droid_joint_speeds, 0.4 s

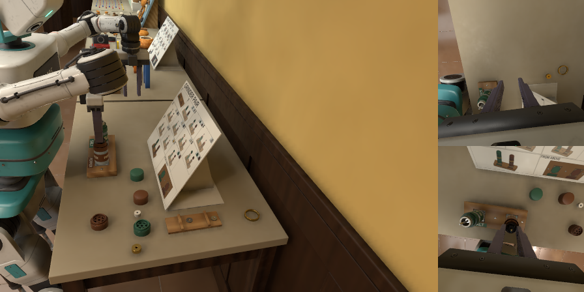R joints 112 3 -96 116 -72 77 101, 257 45 128, 0 0 -100, 16 -99 0, 30. L joints 113 72 -94 126 -73 101 -21, 340 300 183, 0 0 -100, 97 25 0, 41. Torso joints 362. Base. Camera 473 -932 693, 17 84 -51, 99 -13 11

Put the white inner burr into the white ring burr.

[0.02, 0.01, 0.03, -0.01, 0.04, 0.03, -0.01, 0.77, 0.00, 0.00, 0.00, 0.00, 0.00, 0.00, 0.00, 0.68, 0.000, 0.000, 0.000, 0.000]
